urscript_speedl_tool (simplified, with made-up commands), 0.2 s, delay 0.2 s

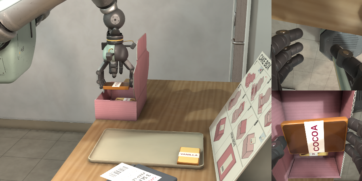R -77 394 1338, 1 100 -2, -99 1 13, 90, tips 0 -56 145, 23 52 147, 0 52 147, -23 52 146. L -99 426 1618, 0 100 1, -7 1 -100, 42, tips 0 31 145, 23 -29 147, 0 -29 146, -23 -28 146. Base. Camera 508, 0 30 95, 100 2 0

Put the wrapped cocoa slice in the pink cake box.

right: speedl(in_tool([-0.001, 0.004, -0.001, 0.00, 0.00, 0.00]), a=5)
right: rq_move(102)
right: set_thumb([0.000, 0.000, 0.000])
right: set_index([0.000, 0.000, 0.000])
right: set_middle([0.000, 0.000, 0.000])
right: set_ring([0.000, 0.000, 0.000])
left: speedl(in_tool([-0.001, 0.003, -0.002, 0.00, 0.00, 0.00]), a=5)
left: rq_move(170)
left: set_thumb([0.000, 0.000, 0.000])
left: set_index([0.000, 0.000, 0.000])
left: set_middle([0.000, 0.000, 0.000])
left: set_ring([0.000, 0.000, 0.000])
set_base([0.000, 0.000, 0.00])
